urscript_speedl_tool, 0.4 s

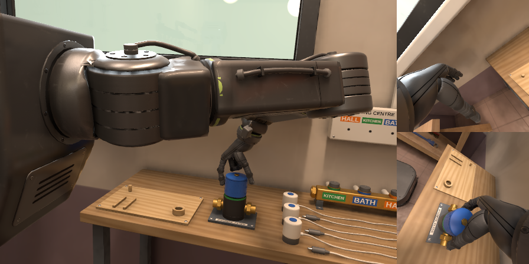R 118 284 755, 23 96 -18, -77 29 57, 75, tips 13 -5 105, 20 83 105, 6 83 105, -9 33 56, -18 33 50. L -370 128 874, 0 100 0, -15 0 -99, 81, tips 13 10 103, 18 -89 104, 3 -90 105, -11 -90 102, -24 -88 86. Base. Camera 387, 1 20 98, 100 -5 0

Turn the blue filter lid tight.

speedl(in_tool([-0.001, 0.002, -0.001, 0.00, -0.60, -2.05]), a=5) # right
rq_move(19) # right
set_thumb([0.000, 0.000, 0.000]) # right
set_index([0.000, 0.000, 0.000]) # right
set_middle([0.000, 0.000, 0.000]) # right
set_ring([0.000, 0.000, 0.000]) # right
set_little([0.000, 0.000, 0.000]) # right
speedl(in_tool([0.000, 0.000, 0.000, 0.00, 0.00, 0.00]), a=5) # left
rq_move(0) # left
set_thumb([0.000, 0.000, 0.000]) # left
set_index([0.000, 0.000, 0.000]) # left
set_middle([0.000, 0.000, 0.000]) # left
set_ring([0.000, 0.000, 0.000]) # left
set_little([0.000, 0.000, 0.000]) # left
set_base([0.000, 0.000, 0.000])
